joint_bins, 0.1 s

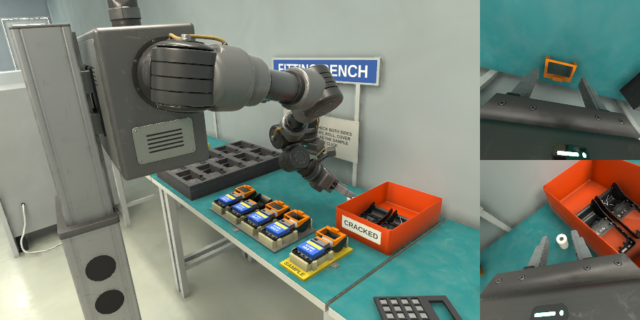R joints 80 -11 -131 74 -76 -47 34, 617 -90 71, 73 -32 -61, -40 -92 0, 43. L joints 76 -5 -115 17 -61 12 129, 702 171 50, 16 2 -99, -16 99 0, 78. Torso joints 699. Base. Camera -121 -793 553, 44 83 -34, 87 -49 -8

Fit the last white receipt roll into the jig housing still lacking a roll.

128 128 128 127 129 128 127 100 128 128 128 128 128 128 128 181 128 128 128 128
